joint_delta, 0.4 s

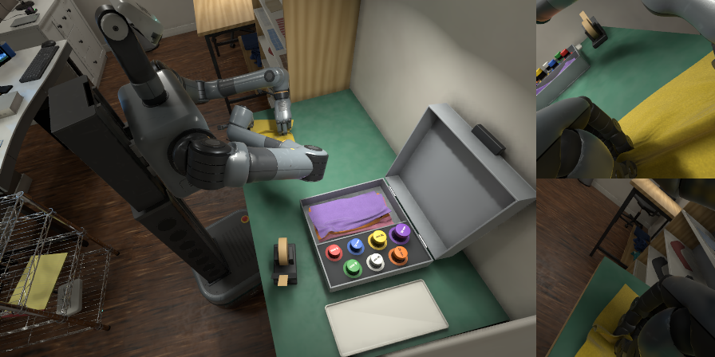R joints 60 21 -95 117 20 -58 60, 312 195 776, 2 3 -100, 43 90 3, 0, tips 18 45 121, 24 58 124, 6 55 123, -14 43 56. L joints 23 39 -29 109 84 -91 -67, 446 110 776, -1 -3 -100, 43 90 -4, 0, tips 18 -45 120, 25 -58 124, 6 -54 123, -14 -42 57. Torso joints 592. Base. Camera 63 -652 1599, 20 56 -80, 86 -49 -13

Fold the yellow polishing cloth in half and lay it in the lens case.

R514495508506529481494500t504523488i499485494m500487493r500500500 L504505498516491496516500t503477488i499516493m500511494r500500500 B500500500
